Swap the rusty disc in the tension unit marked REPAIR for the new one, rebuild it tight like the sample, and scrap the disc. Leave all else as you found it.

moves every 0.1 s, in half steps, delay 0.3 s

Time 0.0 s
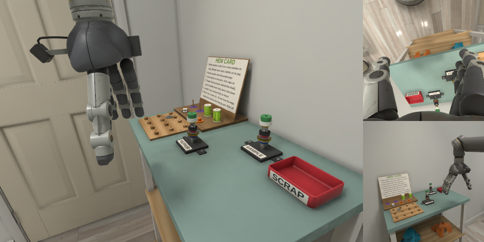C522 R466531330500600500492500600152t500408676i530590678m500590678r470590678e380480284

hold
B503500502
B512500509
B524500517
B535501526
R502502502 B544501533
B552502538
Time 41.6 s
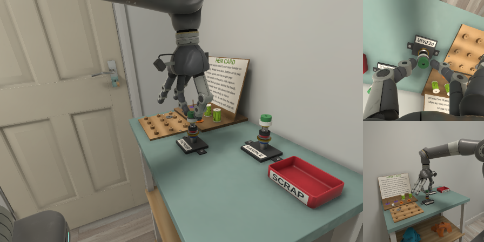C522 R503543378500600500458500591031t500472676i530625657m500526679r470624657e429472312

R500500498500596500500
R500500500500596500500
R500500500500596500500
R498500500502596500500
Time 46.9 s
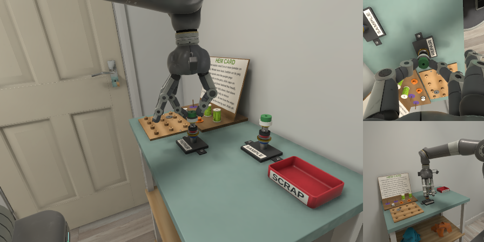C522 R503543378500600499400500498021t500477675i530600674m500521678r470594676e430472311

R500486500
R500476500
R498468500
R498466508500504500500
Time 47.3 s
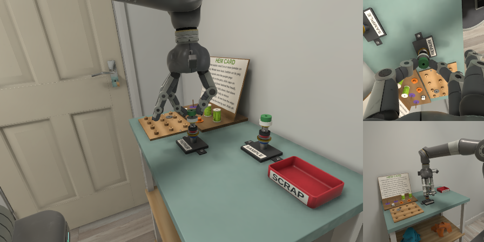C522 R503542378500600499400500498021t500477675i530600674m500521678r470594676e430472311

R497470518500512500500
R494482538500522500500
R488494555500530500500
R487502565500534500500
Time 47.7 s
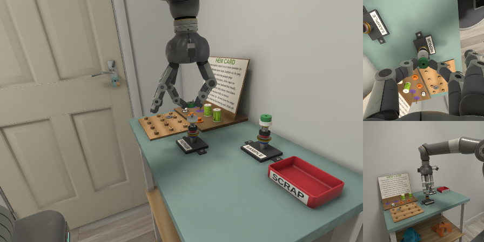C522 R503535378501600500400501499021t500477675i530600674m500521678r470594676e430472312

R487502567500536500500
R487506565500536500500
R487516565502536500500
R487538563502536500500
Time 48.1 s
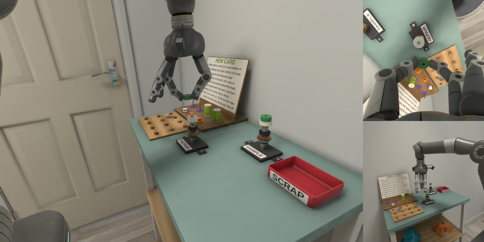C522 R501533389500600499402500520021t500477675i530600674m500521678r470594676e434475317

R488564557502532500500
R493590536502520500500
R497600514
R500584502
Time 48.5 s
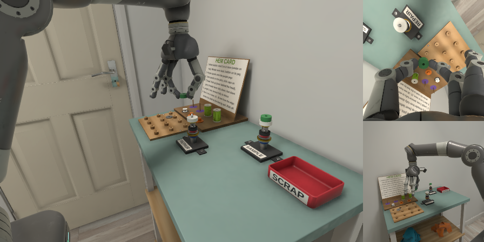C522 R497539405500600499413500550021t500477675i530600674m500521678r470594676e438479328

R500558498502500500500
R500528498
R500508498
hold
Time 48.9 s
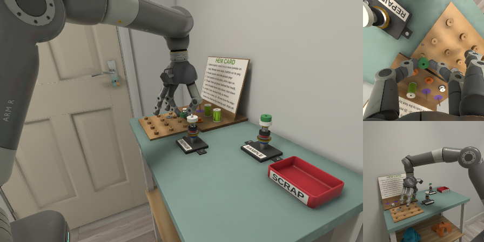C522 R497558409500600499416500555021t500477675i530600674m500521678r470594676e439480329

hold
R502502498
R504504496
R504506496
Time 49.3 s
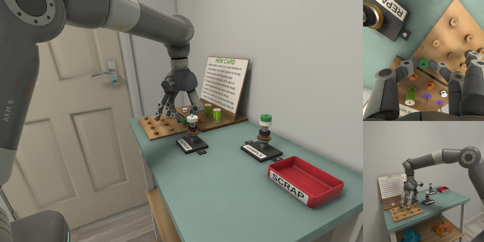C522 R497561408500600500416500555021t500477675i530600674m500521678r470594676e439480329

R502508498
R500508500
hold
hold
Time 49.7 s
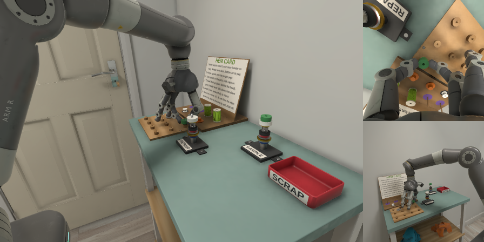C522 R497562408500600500416500555021t500477675i530600674m500521678r470594676e440480328

hold
Rt500507498m500489496
Rt500501500m500499500
Rt500498500m500501500
Rt500497500m500502500
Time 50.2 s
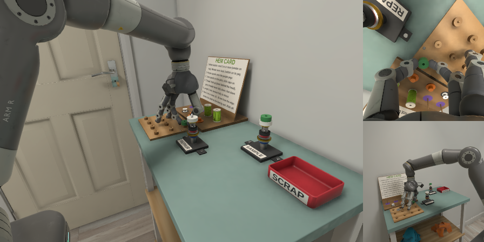C522 R497562408500600500416500555021t500477675i530600674m500521678r470594676e440480329

Rt500497500m500502500
Ri500502499m500502500r500502499
Ri500507496m500502500r500509496
Rt500499500i500513492r500519490
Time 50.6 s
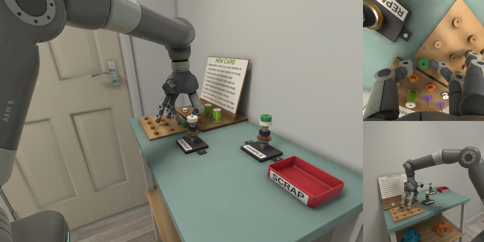C522 R497562408500600500416500555027t500474676i530600674m500524678r470594676e440480329

R500490500i500517488r500517490
R500472500i500514489m500501500r500518488
R500460498i500511491r500513491
R500458498i500507494
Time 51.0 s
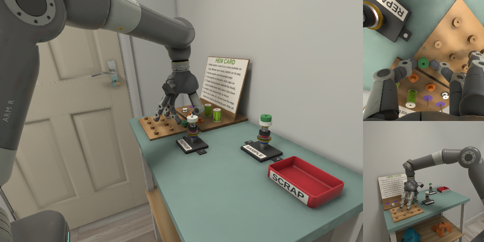C522 R497562408500600500416500555030t500472676i530613667m500525678r470610668e440480328

R500468500r500504496
R500484502
Ri500501499r500502498
Rr500505496
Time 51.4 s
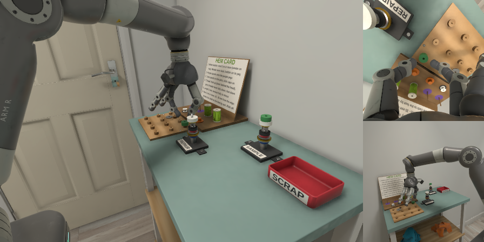C522 R497553408500600500416500555031t500472676i530624658m500526678r470623659e439479328

hold
Rr500503497
hold
hold
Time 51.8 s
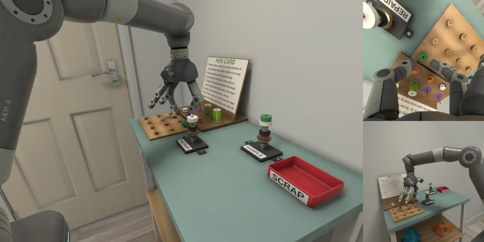C522 R497553408500600500416500555031t500472676i530624657m500526678r470624658e439479328

hold
Rt500496502m500503501
Rt500481506m500519505
Rt500458506m500537505
Rt500444499m500552499
Rt500454495m500545495
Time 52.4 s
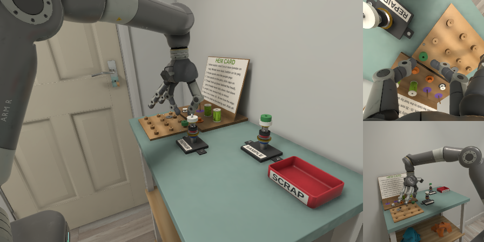C522 R497553408500600500416500555035t500470677i530624657m500528679r470625657e439479328

Rm500528494
hold
Rt500493497
Rt500496498
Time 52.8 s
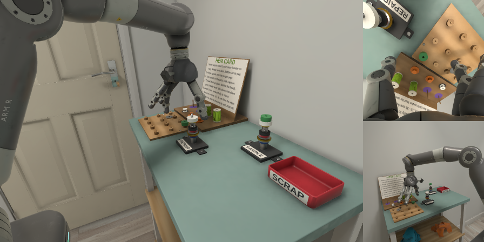C522 R497553408500600500416500555150t500413678i530624657m500587679r470625657e439479328

R500496500t500506499m500492500
R500488500t500511499m500488500
R500480498t500511500m500489500
R500478498t500509499m500489499
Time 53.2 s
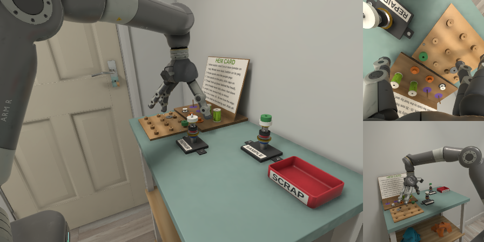C522 R497553408500600500416500555152t500410677i530624657m500588678r470625657e439479328

R502476494500496500500t500507500m500489500
R504472488500488500500t500506500m500489500
R503468480500482500500t500506500m500488500
R503468476500480500500t500507499m500488500
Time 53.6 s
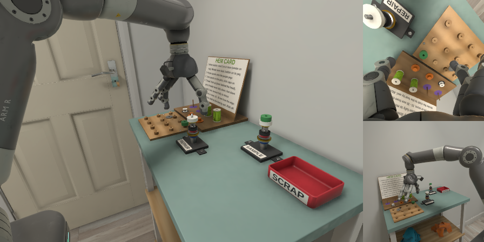C522 R497548407500600500416500554125t500423676i530624657m500571678r470625657e439479328

R505472474498478500500t500508499m500488500
R507480468498474500500t500508499m500488500
R509488464500470500500t500509500m500488498
R506494462500466500500t500509500m500488492
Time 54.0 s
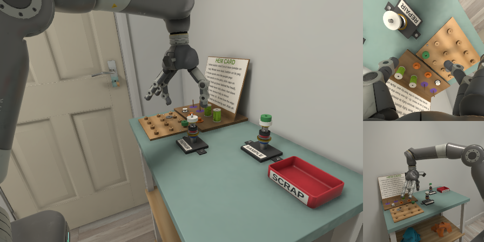C522 R498541402500600500408500540102t500431676i530624657m500557678r470625657e437478324

R506496462500466500500t500510500m500488486
R506498460498466500500t500510500m500488485
R508498458498466500500t500510500m500489490
R506500460500466500500t500511496m500492496
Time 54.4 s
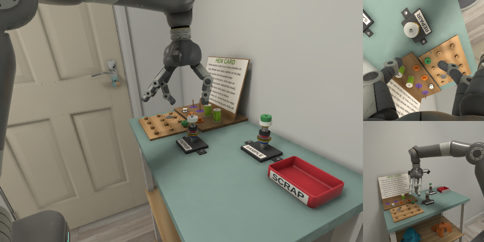C522 R500540394500600500401500516076t500441676i530624657m500540670r470625657e435475319

R507502468500472502500t500512490m500497499
R505504478498482502500t500512485m500497499e509500482
R504504488498490500500t500513486m500498500e519502475
R502502488500492500500t500510491e521502471
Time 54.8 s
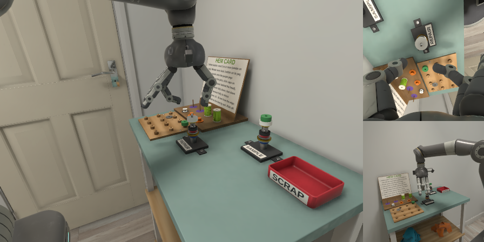C522 R501539386500600500400500491051t500455672i530624657m500529660r470625657e433474314

R500502490500490500500t500507496e525502471
R502504490500490500500t500496504i500499501m500496498r500499501e527504471
R504504488500490500500t500495503i500501500m500500499r500500501e529506467
R503508486500488500500t500502499m500501500e533508463
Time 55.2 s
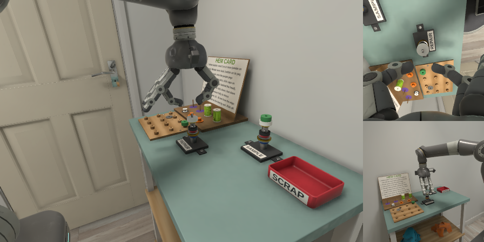C522 R502540383500600500402500482036t500468657i530624657m500527660r470625657e437474308

R503514484500486500500t500508496i500499501m500497499r500498501e538510456
R501520482500484502500t500498499i500499500m500499500r500499500e542514454
R501520484500486502500t500502500m500501501r500503498e540516458
R502518492500492500500i500502498m500503501r500505496e531514471
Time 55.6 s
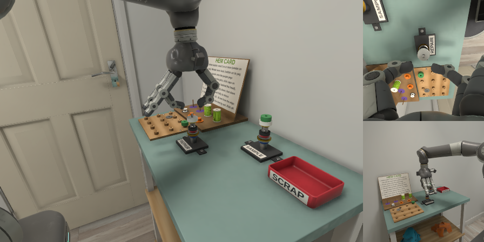C522 R503542380500600500404500474034t500468658i530624657m500526659r470623658e444476300

R500516498i500505496e519510483
R498518500e512506492
R500518500i500503497
R500510500
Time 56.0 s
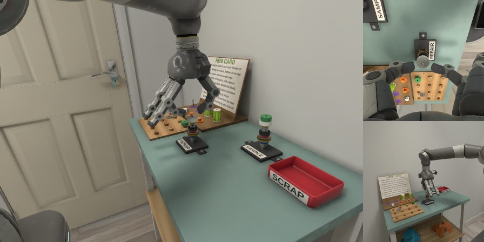C522 R503546377500600500406500467034t500469658i530622659m500527660r470624657e451478293

hold
hold
R500500500
Rt500504500m500496500
